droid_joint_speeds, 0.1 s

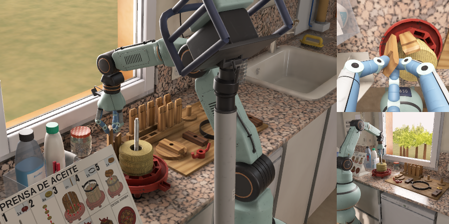R joints -4 20 88 0 66 127, 514 34 223, 1 1 -100, -54 -84 -1, 3, tips 0 -14 145, 5 6 144, -5 6 144. Torso joints 306. Base. Camera -557 1100 1060, 55 -71 -45, -78 -63 4

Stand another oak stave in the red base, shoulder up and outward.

[0.01, -0.10, 0.26, 0.00, -0.15, 0.09, 0.79, 0.000, 0.000, 0.000, 0.000, 0.000, 0.000, 0.000, 0.000, 0.000, 0.000, 0.000, 0.000, 0.00]
